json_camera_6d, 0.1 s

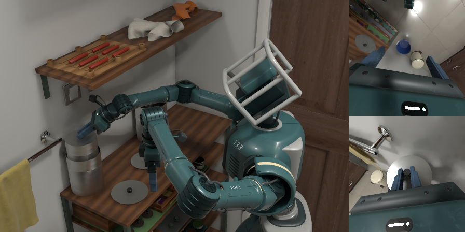R -365 70 1718, -80 55 24, -9 -50 86, 19. L -58 185 1370, 2 86 50, -7 50 -86, 110. Base. Camera 1176, -2 -86 -50
{"right": {"position": [-0.365, 0.070, 1.718], "rotation": [-0.596, -0.669, -0.444, -0.088, -0.495, 0.864], "gripper": 0.019}, "left": {"position": [-0.058, 0.185, 1.370], "rotation": [0.997, 0.019, -0.075, -0.074, 0.503, -0.861], "gripper": 0.110}, "base": [0.000, 0.000, 0.000]}

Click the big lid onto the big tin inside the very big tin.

{"right": {"position": [-0.362, 0.106, 1.738], "rotation": [-0.594, -0.670, -0.445, -0.089, -0.496, 0.864], "gripper": 0.000}, "left": {"position": [-0.057, 0.185, 1.369], "rotation": [0.997, 0.020, -0.074, -0.074, 0.503, -0.861], "gripper": 0.110}, "base": [0.000, 0.000, 0.000]}
